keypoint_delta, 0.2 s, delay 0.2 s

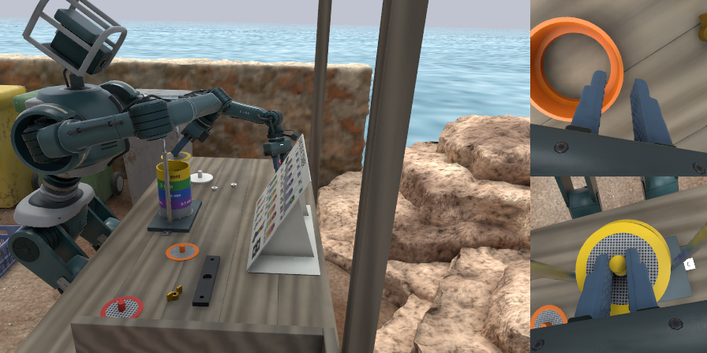R -267 380 1175, -65 76 4, 6 0 100, 15. L 75 545 1440, 17 97 -19, -74 0 -67, 25. Base. Camera 613, 1 37 93, 100 -2 0

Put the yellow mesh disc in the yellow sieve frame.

R488512504500500513498500484 L500500500
